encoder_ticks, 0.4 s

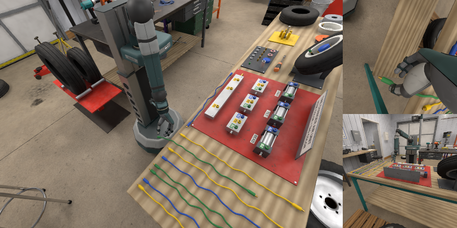R joints 34 56 118 -20 -101, 426 -293 817, 4 -74 -67, 54 58 -61, 28, tips 15 25 124, 24 68 125, 6 68 125. Torso joints 738. Base. Camera 811 -578 1570, -45 44 -78, 77 63 -8
2438,2682,3395,1825,900,28,15,25,124,24,68,125,6,68,125,738,0,0,2048

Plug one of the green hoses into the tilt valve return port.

2423,2633,3447,1822,899,27,15,25,124,24,68,125,6,69,125,738,0,0,2048
